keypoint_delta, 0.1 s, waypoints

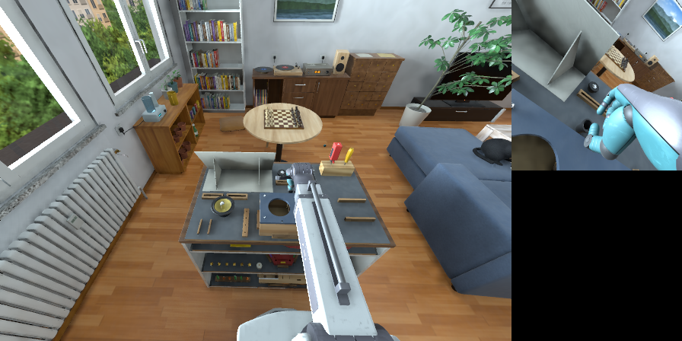R 167 705 632, 1 100 -2, 3 1 100, 5, tips 18 31 104, 18 65 105, 7 36 87, -9 32 78, -18 32 70. Base. Camera 879, 0 69 73, 100 0 0

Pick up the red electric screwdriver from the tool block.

R500500499500500497500500506i499499500m500501499r500500499l500500500 B537473499
